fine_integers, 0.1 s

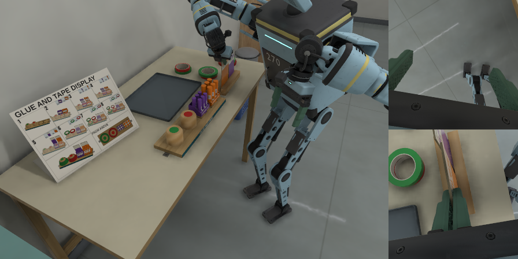R 250 -248 175, -46 -34 -82, -59 81 0, 2. L 395 341 286, 20 1 -98, -12 -99 -3, 110. Base. Camera 979 865 833, -34 -69 -64, -89 46 -3
25019,-24843,17522,7916,-24231,2492,239,39490,34094,28578,-31015,1876,-3159,10974,0,0,0

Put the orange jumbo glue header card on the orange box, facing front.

25315,-24893,21302,7908,-24196,2480,452,39458,34102,28569,-31013,1876,-3160,10974,-1,21,-2
